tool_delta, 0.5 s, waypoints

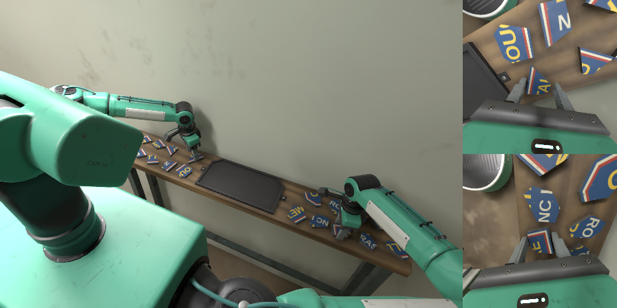R 362 759 465, -1 100 1, 24 0 97, 50. L -161 749 818, 6 100 4, -51 0 86, 57. Base. Camera 780, 0 68 74, 100 0 0

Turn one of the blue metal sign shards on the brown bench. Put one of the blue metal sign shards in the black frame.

R500500500 L501500514500499498500 B500500500
